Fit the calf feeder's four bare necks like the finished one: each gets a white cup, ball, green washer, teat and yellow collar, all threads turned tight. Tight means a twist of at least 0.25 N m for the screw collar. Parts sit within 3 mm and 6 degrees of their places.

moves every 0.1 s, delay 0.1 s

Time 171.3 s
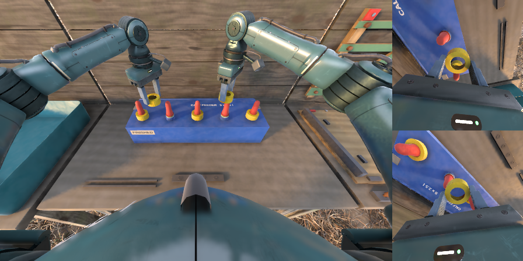C548 R532574361500600500447500415054e582535307 L460576360500600499451499413054e409536304 E500548

R504501514500483500500 L520494518501487500500
R504509511500489500500 L512505512501492500500
R503516508 L506514506
R501513504 L502512502
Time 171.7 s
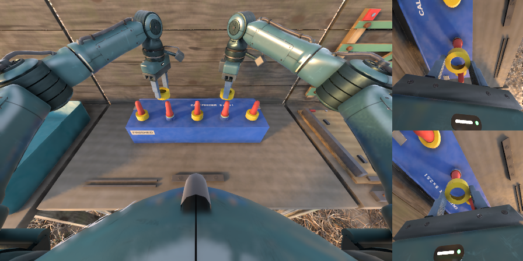C548 R534577366500600500466500406054e579534308 L468576366500600500466500406054e422534309 E500548

R500504501
hold
L500500500
hold
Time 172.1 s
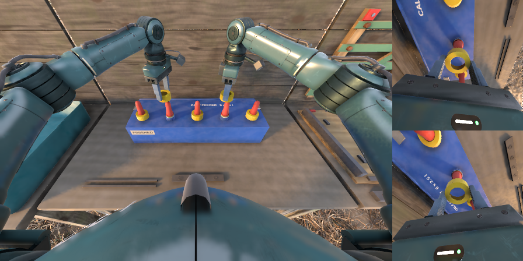C548 R534579367500600500466500406054e579536308 L468578367500600500466500406054e422536309 E500548

hold
hold
R504504499500499500500 L506504498
R507509498500497500500 L510509497500498500500
R506515498500492500500 L508514498500493500500
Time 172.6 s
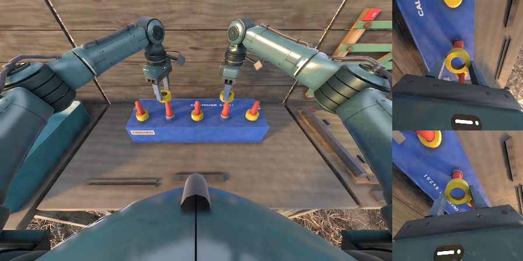C548 R535579367500600500466500406054e580536308 L469579367500600500466500406054e422536309 E500548

R502519499500487500500 L502518499500487500500
R499521500500484500500e501506500 L499521500500484500500
R499521500500484500500 L499521501500483499500
R500520501500484500500 L500521500500483499500
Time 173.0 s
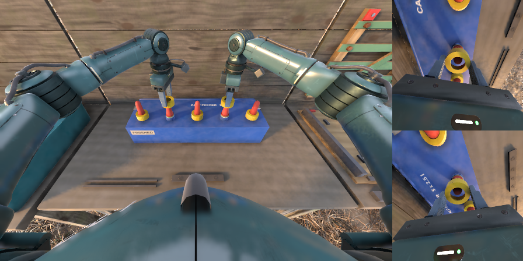C548 R536587366500600500483500401054e582540307 L471587366500600500482500402054e423540309 E500548

R500521500500483500500 L500521500500484500500
R500520500501484500500 L500520500500484500500
R500519500501486500500 L500520500500485500500
R500515500500490500500 L500515500501490500500
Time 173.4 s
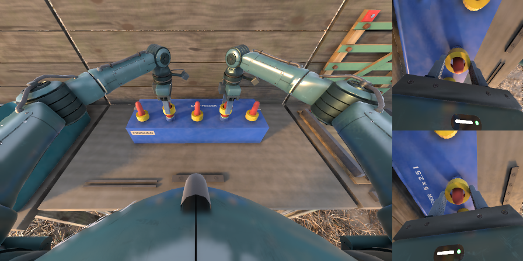C548 R536597366500600500507500400054e582545307 L471596366501600500507500400054e423545309 E500548

R500510500500495500500 L500511500501495500500
R500508500 L500508500500498500500
R500507500 L500507500
R500504501500500500500
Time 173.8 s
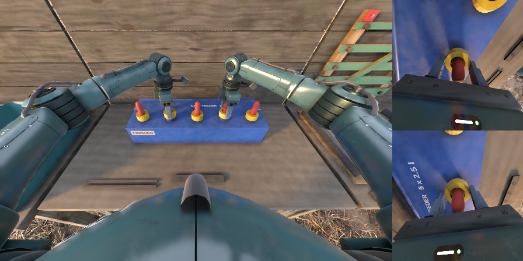C548 R536602366500600500517500401054e582547307 L471602366501600500517500402054e422548308 E500548

hold
hold
R500502501500516500500 L501502501500523500500e499496500
R500502501500533500500 L501502501500545500500
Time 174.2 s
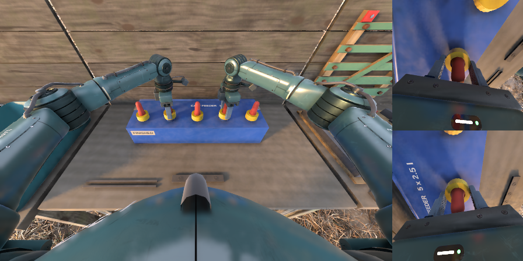C548 R536603366500600500517500401054e582548307 L471602366500600500517500402054e423549308 E500548

R500502501500539500500 L501502500499554500500
R499502501500540500500e500499500 L501502500499555500500
R500502501500540501500 L501502500499556500500
R500502501500540501500 L501502500499556501500e502497501
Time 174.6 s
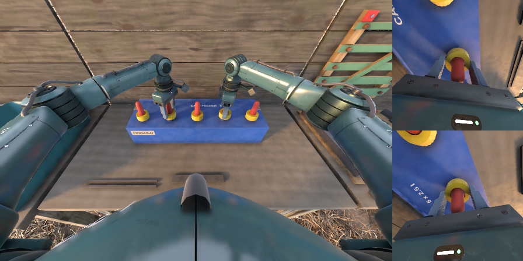C548 R536602366500600500466500406054e582548307 L471602366501600500448500415054e422547309 E500548

R500502501500540500500 L501502500499556501500
R499502501499540500500 L500502500499555501500
R499502501499540501500 L500502500499555501500e501496501
R499502501500541501500 L500502500499555501500
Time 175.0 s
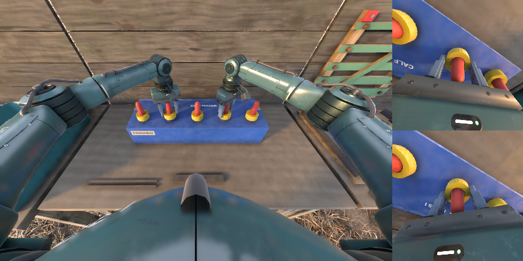C548 R536603366500600500420501440054e581549307 L471602366501600500402501479054e422547309 E500548

R499502501500540501500 L500502500499555501500
R499502501500540501500 L500502500499555502500
R499502501500540501500 L500502500499555502500
R499502501500540501500e500501500 L500502500499554501500e500496499
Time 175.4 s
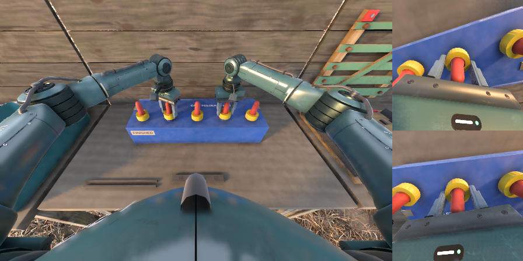C548 R537603366501600500400501495054e581550307 L471602366500600500418500558054e423546309 E500548

R499502501500540501500 L499502500500554501500
R499502501500540501500 L499502500500554501500
R499502501500540501500 L499502500499555501500
R499502501500540501500 L499502501499555501500
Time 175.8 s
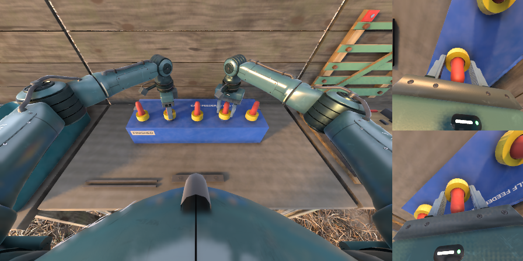C548 R537603366501600500414501551054e581551307 L471603366500600500486500599054e423545309 E500548

R499502501500540501500e501502499 L499502501499554500500e500497499
R499502501500538501500 L499502501499552500500
R499502501500529501500 L499502501500539501500
R499502501501520501500 L499501501500526501500
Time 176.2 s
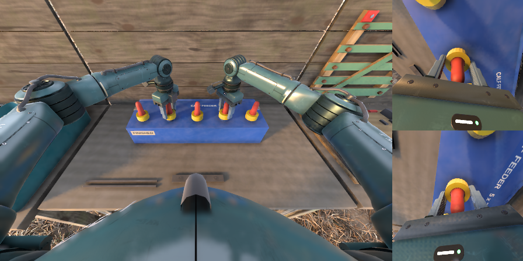C548 R537603366501600500456501590054e580552307 L471603366500600501561499579054e422544309 E500548

R499502501501515501500 L499501501499520501500
R499502501500514501500 L500501501499518501500
R499502501500514501500 L500501501499517501500
R499502501501515501500 L500501501500520501500
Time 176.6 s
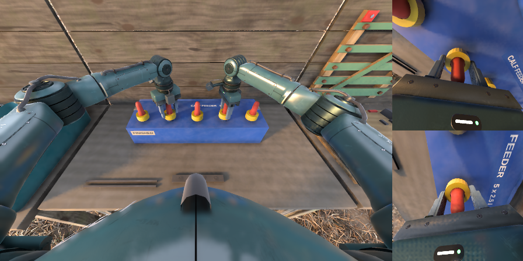C548 R537603366501600500480501598054e580553307 L471603366500600501584499554054e422545309 E500548

R499502501501524501500 L500501501500533501500
R498502501500534501500e500501500 L500501501499547501500e501497500
R498502501500539501500 L500501501499553501500
R499502501500537501500 L500501501499551501500
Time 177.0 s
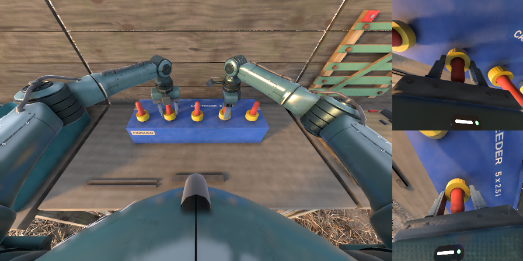C548 R537603366501600500514500599054e580553307 L471603366501600501600499508054e422544309 E500548

R499501501500524500500 L500501501500532501500
L500501501500512501500
hold
hold
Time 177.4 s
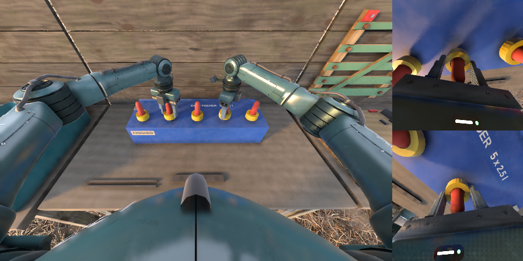C548 R537603366501600500548500588054e580554306 L471603366501600500592499461054e422544309 E500548

R500500501
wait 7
R500500501500499500511 L500501501501498500511
R499501501500490500500 L500501501501489500500
R499501501500479500500 L500501501500478500500
R499501500500464500500 L500500500500463500500
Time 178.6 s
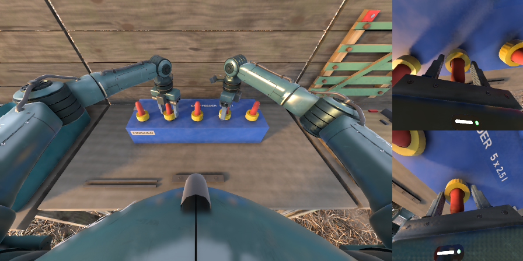C548 R537603366501600500542500591065e580554306 L471603366501600501594499467065e422544308 E500548

R500500500501451500500 L500500500500451500500
R500500500501446500500e503495500 L500500500500446500500e501499501
R500500500500445500500 L500500500501445500500
R500500500500445500500 L500499500501444500500
